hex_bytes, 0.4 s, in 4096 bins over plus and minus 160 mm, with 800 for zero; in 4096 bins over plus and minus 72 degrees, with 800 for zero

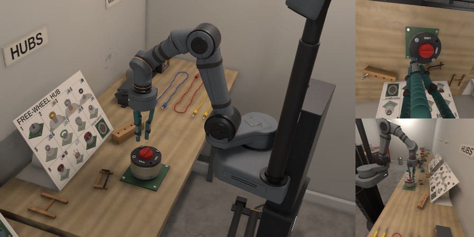R -80 865 1190, -1 100 1, 45 1 -89, 24. Base. Camera 1013, 4 55 84, 100 -7 0

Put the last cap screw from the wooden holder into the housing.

92F4A180E7FA8034FDCF0800800800
